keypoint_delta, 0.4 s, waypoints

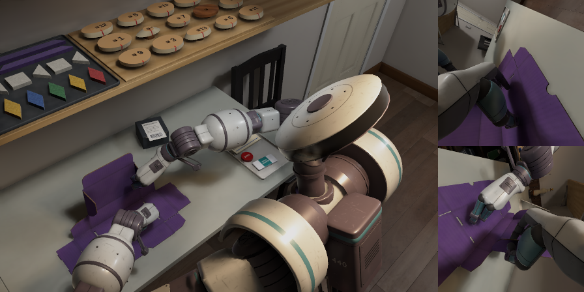R -206 1139 991, -48 77 43, -62 6 -79, 0, tips 27 45 134, 28 64 133, 9 56 79. L -201 1267 886, -38 87 31, -61 2 -79, 51, tips 17 -8 152, 20 -105 154, 9 -54 91. Base. Camera 2087, 5 69 72, 100 -7 0

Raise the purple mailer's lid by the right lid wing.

R429494574531531465531530464t500508496i501495498m500499501 L496514501504502501499503494t504498501i501499500m500500500 B500500500
